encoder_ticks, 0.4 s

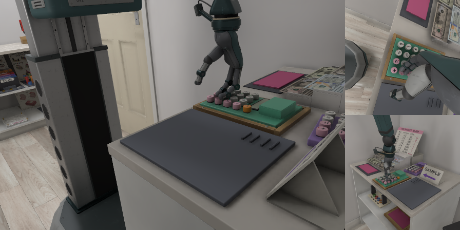R joints -18 53 103 24 -46, 483 121 845, -26 -54 -80, 35 72 -60, 55, tips 15 12 125, 21 81 125, 4 82 125. Torso joints 731. Camera 880 -347 1041, -70 59 -40, 67 74 -7
1846,2652,3218,2318,1520,55,15,12,125,21,81,125,4,82,125,731

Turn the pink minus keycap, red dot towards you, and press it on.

1867,2650,3229,2313,2055,57,15,12,125,21,85,126,4,84,125,731
